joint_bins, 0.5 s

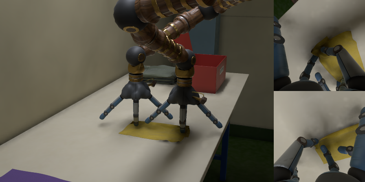R joints 46 73 -116 95 68 -67 -53, 636 -224 18, 0 0 -100, -36 93 0, 16, tips 0 -17 179, 146 0 157, 0 18 178, -146 0 157. L joints -9 76 -118 91 73 -63 29, 430 -223 19, 0 0 -100, -19 98 0, 21, tips 0 20 179, 146 0 158, 0 -20 179, -146 0 157. Torso joints 453. Base. Camera 93 1128 589, 36 -89 -29, -93 -37 -1

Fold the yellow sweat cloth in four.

126 127 128 129 127 127 130 0 128 134 128 128 128 128 128 123 128 128 128 128 131 128 127 133 126 128 130 5 128 122 128 128 128 128 128 134 128 128 128 128 128 128 128 128
